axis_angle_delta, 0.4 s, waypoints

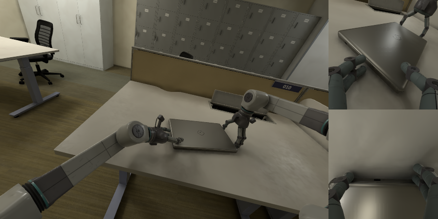R 404 -747 17, 2 5 -100, -89 46 0, 113, tips 0 -66 145, 12 64 147, -12 64 146. L 536 -439 33, -2 -91 -41, -96 -9 26, 66, tips 0 43 146, 12 -40 147, -12 -40 147. Camera 240 -63 454, 62 -59 -52, -59 -79 18

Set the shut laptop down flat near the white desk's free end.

right position: 0.7 0.9 -0.2; rotation: 0.06 0.12 -0.99 0.6; gripper: 11.2; thumb: 0.0 0.1 0.1; index: 0.0 0.0 0.0; middle: 0.0 -0.1 0.0
left position: 0.3 -0.8 -0.1; rotation: -0.01 -0.11 -0.99 1.0; gripper: 6.6; thumb: 0.0 0.0 0.0; index: 0.0 0.0 0.0; middle: 0.0 0.0 0.0
